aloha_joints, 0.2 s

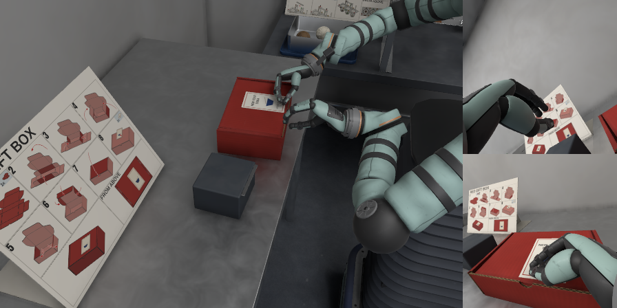R joints 40 51 -50 109 46 -32 96, 504 -63 890, 1 82 -57, 100 -1 0, 0, tips 13 36 103, 18 44 105, 4 38 103. L joints 47 41 -77 129 -1 -132 141, 457 119 964, 84 9 -53, -51 -18 -84, 13, tips 13 -27 104, 17 -52 106, 3 -52 105. Torso joints 245. Base. Camera 363 893 1556, 22 -71 -67, -96 -28 -1
[0.823, 0.717, -1.338, 2.259, -0.017, -2.298, 2.461, 0.16, 0.013, -0.027, 0.104, 0.017, -0.052, 0.106, 0.003, -0.052, 0.105, 0.693, 0.885, -0.865, 1.898, 0.810, -0.556, 1.679, 0.00, 0.013, 0.036, 0.103, 0.018, 0.044, 0.105, 0.004, 0.038, 0.103, 0.245, 0.000, 0.000, 0.000]

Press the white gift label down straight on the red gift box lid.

[0.823, 0.718, -1.338, 2.258, -0.017, -2.297, 2.461, 0.16, 0.013, -0.026, 0.104, 0.017, -0.052, 0.105, 0.004, -0.052, 0.105, 0.698, 0.880, -0.869, 1.887, 0.810, -0.553, 1.675, 0.00, 0.013, 0.039, 0.102, 0.018, 0.042, 0.105, 0.003, 0.041, 0.105, 0.245, 0.000, 0.000, 0.000]
